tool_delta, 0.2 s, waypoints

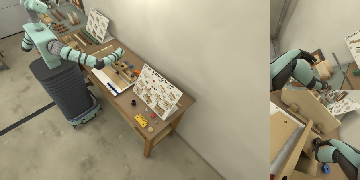R -183 1108 1200, 5 99 -13, -36 14 92, 0, tips 28 65 80, 21 90 103, 5 34 54. L -964 1009 1731, 50 61 61, 0 71 -70, 60, tips 12 -3 104, 18 -76 105, 4 -76 105. Base. Camera 1182, 0 80 61, 100 0 0

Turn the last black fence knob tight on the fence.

R513507500500500500500t500500500i503502499m500500500 L500500500500500500501t500500500i500500500m500499500 B500500500
